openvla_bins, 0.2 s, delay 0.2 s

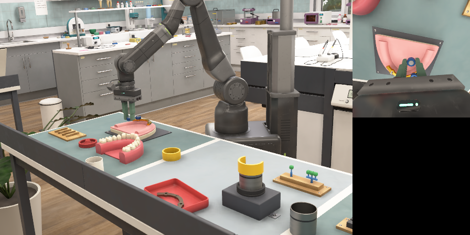R -194 -2 1689, 5 96 27, -85 -10 52, 22. Base. Camera 515, -5 -96 -27

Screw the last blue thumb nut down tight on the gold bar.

143 126 128 123 40 103 1 128 128 128
